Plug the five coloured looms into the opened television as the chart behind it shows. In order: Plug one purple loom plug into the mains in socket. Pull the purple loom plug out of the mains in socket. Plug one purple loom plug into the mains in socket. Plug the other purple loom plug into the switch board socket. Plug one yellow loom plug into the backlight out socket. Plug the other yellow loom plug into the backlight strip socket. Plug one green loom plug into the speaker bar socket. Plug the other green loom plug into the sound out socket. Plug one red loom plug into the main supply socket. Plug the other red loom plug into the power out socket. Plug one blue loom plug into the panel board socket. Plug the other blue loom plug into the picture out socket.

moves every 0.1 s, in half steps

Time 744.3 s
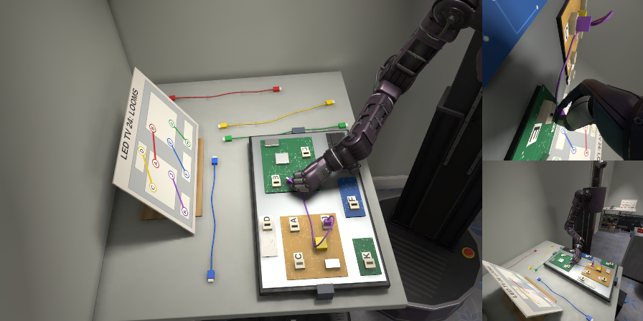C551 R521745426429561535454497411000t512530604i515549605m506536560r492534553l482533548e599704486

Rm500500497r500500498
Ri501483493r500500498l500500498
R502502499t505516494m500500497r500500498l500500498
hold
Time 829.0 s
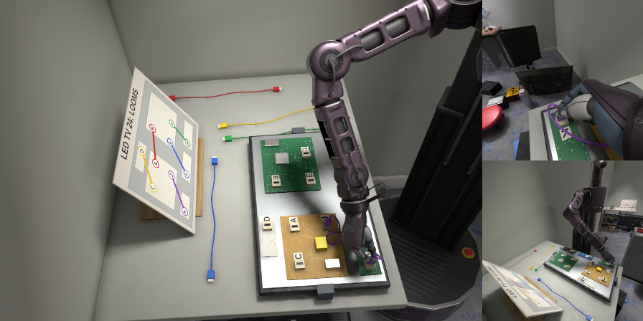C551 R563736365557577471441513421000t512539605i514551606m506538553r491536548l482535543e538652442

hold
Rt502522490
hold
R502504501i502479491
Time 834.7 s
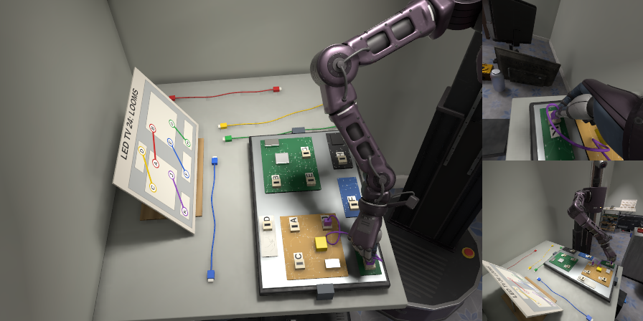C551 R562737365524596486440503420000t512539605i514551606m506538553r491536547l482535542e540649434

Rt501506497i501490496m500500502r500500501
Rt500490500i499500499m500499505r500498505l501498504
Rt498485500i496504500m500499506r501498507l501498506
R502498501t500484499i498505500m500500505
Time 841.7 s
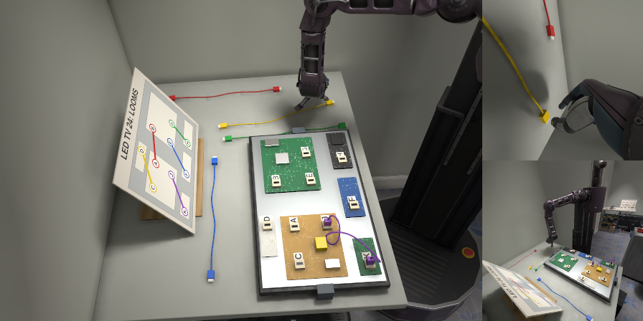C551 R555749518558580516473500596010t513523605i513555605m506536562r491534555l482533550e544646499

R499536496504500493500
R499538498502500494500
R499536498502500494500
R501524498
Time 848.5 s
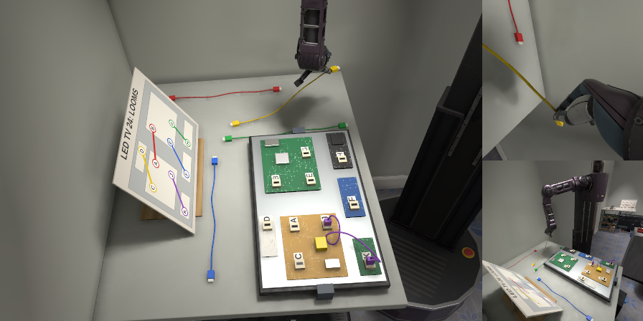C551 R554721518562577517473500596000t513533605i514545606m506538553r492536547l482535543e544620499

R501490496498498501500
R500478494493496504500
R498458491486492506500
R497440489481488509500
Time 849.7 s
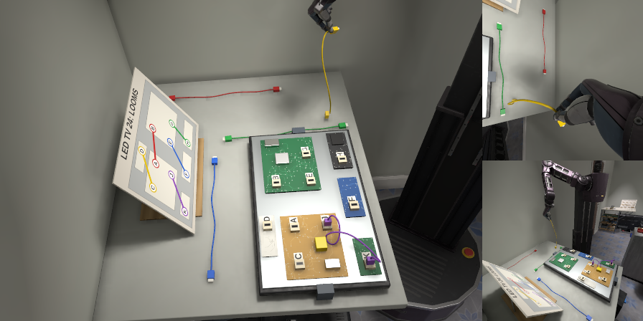C551 R549673506548588494437538568000t513533605i514545606m506538553r492536547l482535543e575573522

R458430418475472499500e518488503
R452444404477474499500
R444460393480474498500
R444472387483478501500
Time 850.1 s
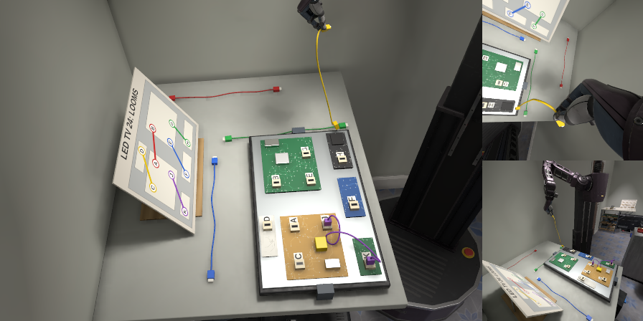C551 R539661488549586490426548548000t513533605i514545606m506538553r492536547l482535543e574573521

R445486383483480501500
R448498388484484504500
R453516394483486507500
R461534401482488511500
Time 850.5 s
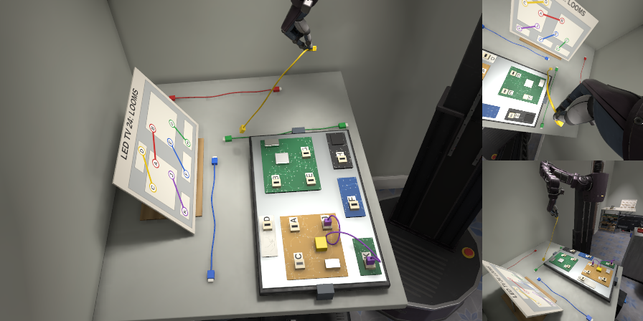C551 R528660465549586487420550532000t513533605i514545606m506538553r492536547l482535543e560582515

R471554403481490515500
R476568405480492517500
R481578404478492518500
R488580402477494520500
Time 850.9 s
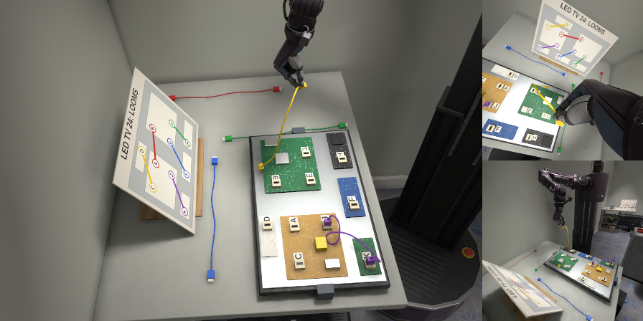C551 R522673445541588478413545519000t513533605i514545606m506538553r492536547l482535543e549596508

R491578399477496522500
R494574396476498524500
R495574392476498524500
R493574393476498524500
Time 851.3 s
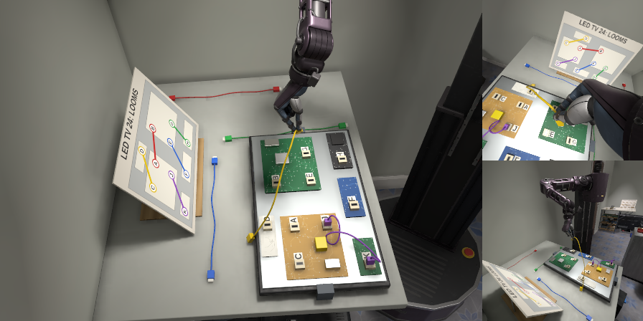C551 R520688423528589464407534511000t513533605i514545606m506538553r492536547l482535543e542614497

R489576398475498522500
R483578405475500522500
R472580419475502520500e504584439
R463586430473502519500
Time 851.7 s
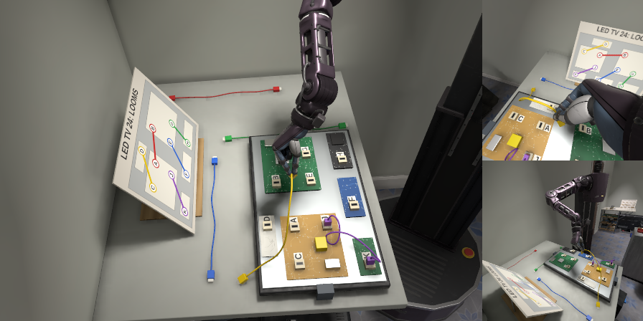C551 R515704403516584449403522505000t513533605i514545606m506538553r492536547l482535543e541633484

R453586448476502516500
R452588465479502513500
R456582480482502511500
R464574489487502509500
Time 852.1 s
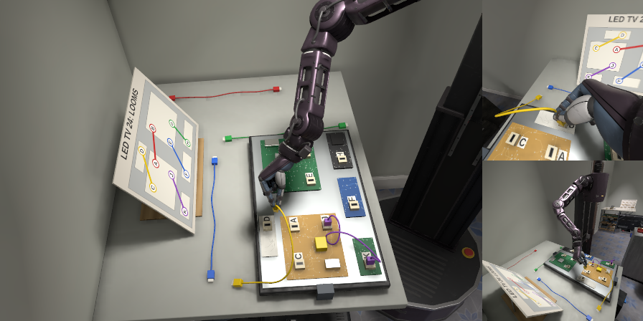C551 R505721394509576436401514504000t513533605i514545606m506538553r492536547l482535543e546649473

R476558497492502506500
R487544500
R496530501
R500516500499500502500
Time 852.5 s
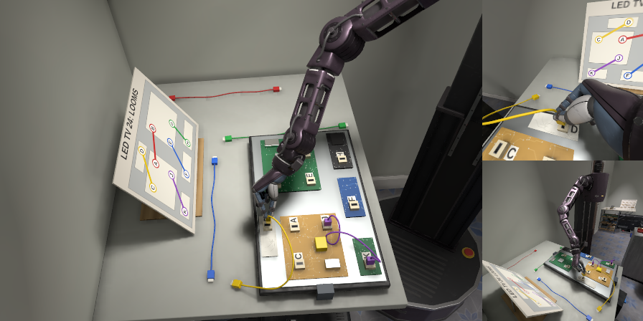C551 R501731393507574433401512504000t513533605i514545606m506538553r492536547l482535543e551657467

R502508501
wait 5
R502498501
hold
hold
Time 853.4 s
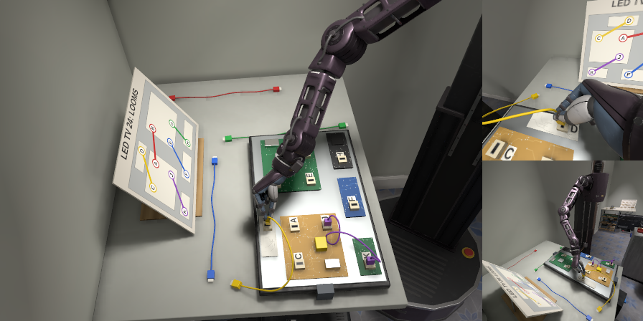C551 R501732393506574433401512504000t513533605i514545606m506538553r492536547l482535543e552658466

R502498501
R502496501e492498506
Re488500511
Re485504516
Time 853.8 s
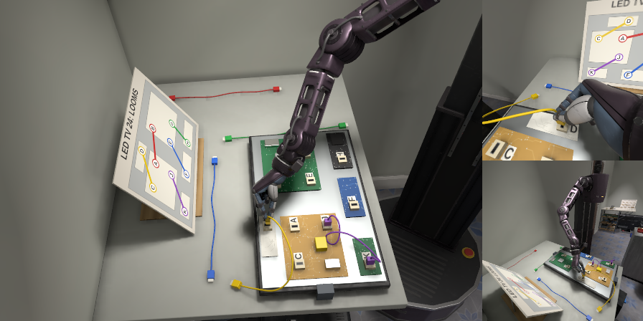C551 R501732393506574433401512504000t513533605i514545606m506538553r492536547l482535543e551658467

Re484508518
Re483510520
Re483512520
Re487512517
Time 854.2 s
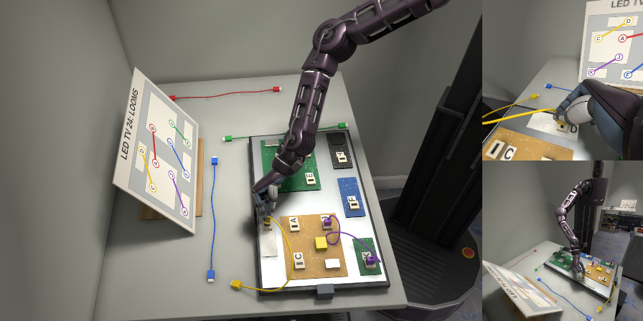C551 R501732393506574433401512504000t513533605i514545606m506538553r492536547l482535543e548660471

Re490510514
R502500501e491506508
Re494504505
hold
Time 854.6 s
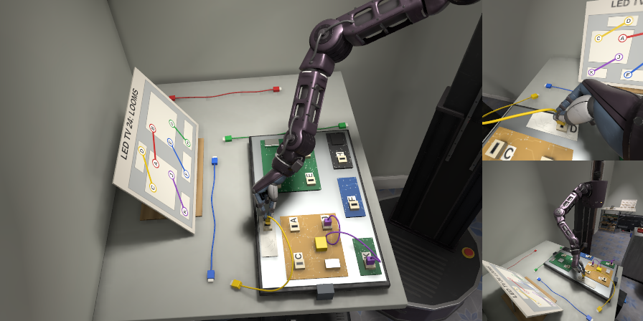C551 R501732393506574433401512504000t513533605i514545606m506538553r492536547l482535543e546662473

hold
hold
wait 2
R504500499500506500500
R504500499499512502500
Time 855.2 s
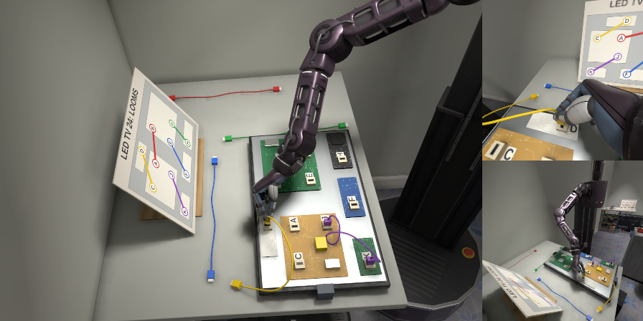C551 R501732393505574433401512506000t513533605i514545606m506538553r492536547l482535543e546662473

R504500499499524502500
R506498502499532502500
R506498500499538502500
R506500500499540504500
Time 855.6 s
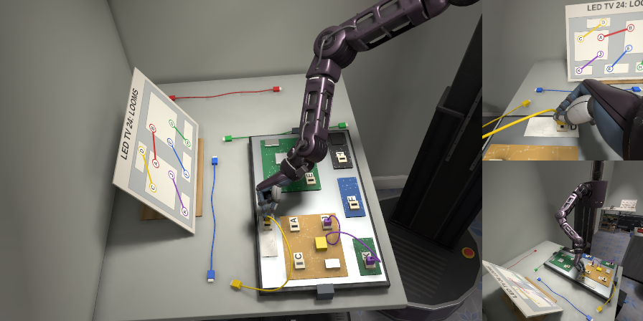C551 R501732394488574433405511529000t513533605i514545606m506538553r492536547l482535543e549666472

R506500500499540504500
R506500500499542504500
R507500498499542504500
R505500497499540502500e528534463
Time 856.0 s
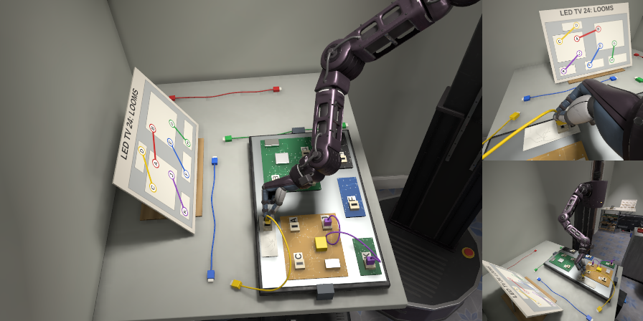C551 R501732394467572439417509555000t513533605i514545606m506538553r492536547l482535543e553672467

R506500495499540502500e536538458
R505500497499540504500e543540454
R507500498499542504500e547540447
R504500499499542504500e546534443
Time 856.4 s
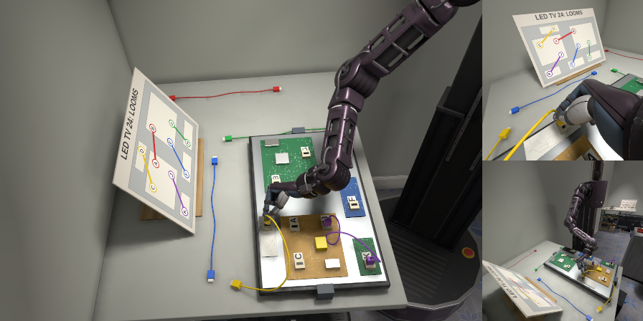C551 R501732394450571451436508576000t513533605i514545606m506538553r492536547l482535543e561680458

R505500497499542504500e547528435
R503500497499542504500e542518429
R504500495499542502500e540508424
R503498497499540504500e539502420
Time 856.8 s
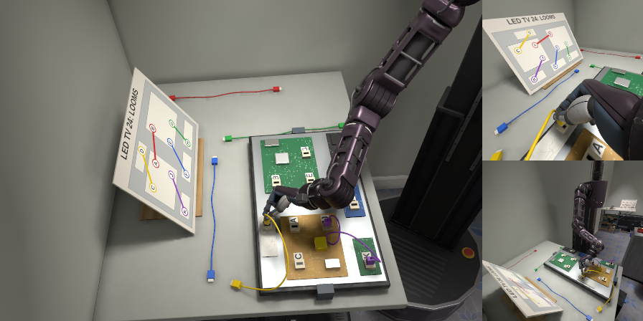C551 R501732394437570467461508592000t513533605i514545606m506538553r492536547l482535543e570684444

R503498497499540504500e539492413
R505500497499536502500e527480416
R506500495499528502500
R505500497501518502500
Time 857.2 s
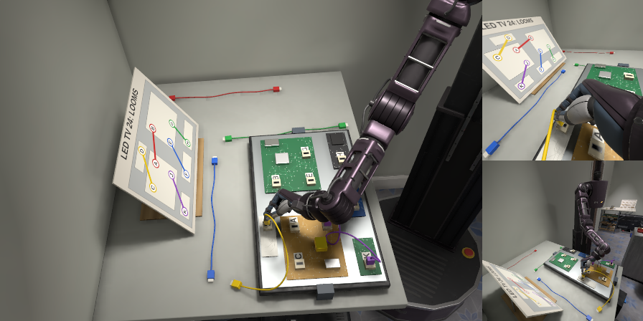C551 R501733393430569482483508598000t513533605i514545606m506538553r492536547l482535543e576681429

R502498501
R502498501500504500500
hold
hold
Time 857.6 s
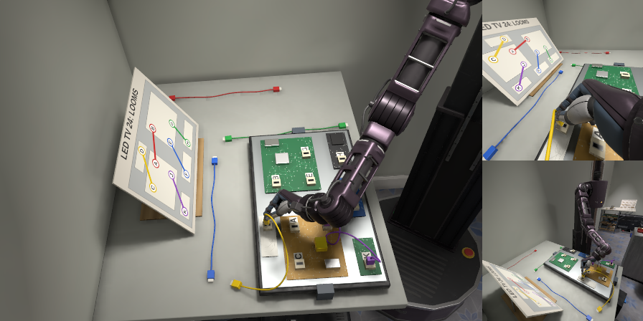C551 R501733393429569484486508599000t513533605i514545606m506538553r492536547l482535543e575679426

R502498501
hold
hold
hold
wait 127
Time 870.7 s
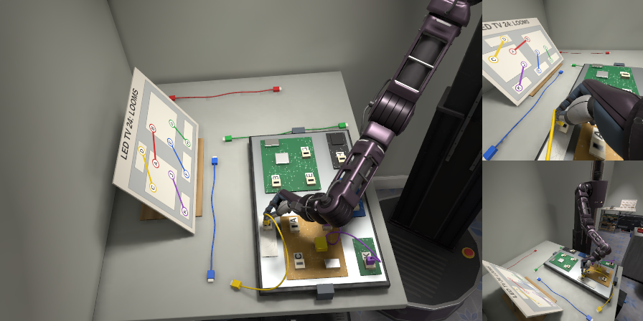C551 R501733394429569484486508599000t513533605i514545606m506538553r492536547l482535543e575679426

R503492503504496499500e515510500
R502484509509492498500e524516503
R502474520518488497500e533524510
R501464530526482495500e534528519
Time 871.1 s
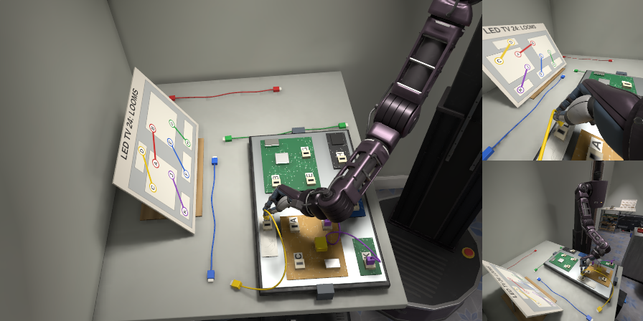C551 R501729396432572485479500598000t513533605i514545606m506538553r492536547l482535543e579682427

R502462536533476495500e534530527
R504464535535474494500e528526531
R506474527535472494500e530522526
R508482523534470491500e534520519
